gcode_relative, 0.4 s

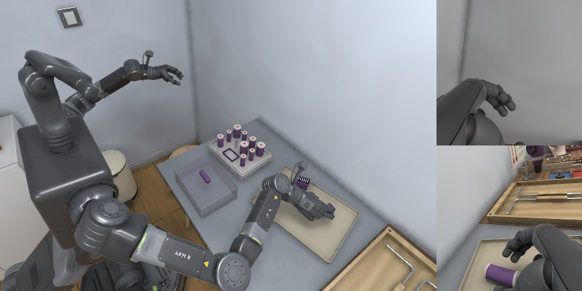R 688 -451 68, 74 -3 -67, -2 -100 3, 41, tips 15 19 124, 24 75 126, 6 75 125, -10 40 66, -21 39 60. L 583 362 222, 62 -53 -58, -65 -76 0, 45, tips 15 -17 124, 24 -77 125, 6 -77 125, -10 -40 66, -21 -39 59. Base. Camera 118 -588 823, 42 56 -71, 80 -59 0

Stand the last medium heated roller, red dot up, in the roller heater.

T1 G91 G1 X1.4 Y-7.8 Z-8.2 A1.3 B-1.0 C-2.3 S41.6
T2 G91 G1 X0.0 Y0.0 Z0.0 A0.0 B0.0 C0.0 S44.6
